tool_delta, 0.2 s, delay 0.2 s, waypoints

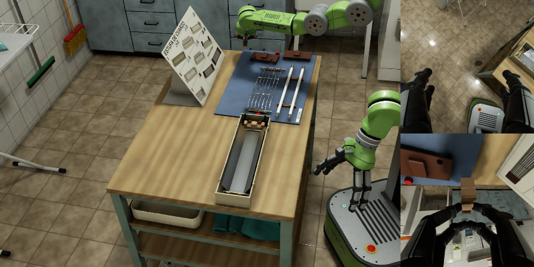R 104 1110 1975, -1 70 71, -99 -10 9, 14, tips 18 -15 146, 18 15 146, -18 6 142, -18 -5 142. L 278 972 856, -40 90 -18, -43 -1 90, 126, tips 18 74 147, 18 -74 147, -18 -74 147, -18 74 147. Base. Camera 1246, -7 65 75, 99 10 0

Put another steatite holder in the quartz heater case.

R499501501500500499486t500517492i500474488m500488494r500512494 L500501499500500500500 B502504497
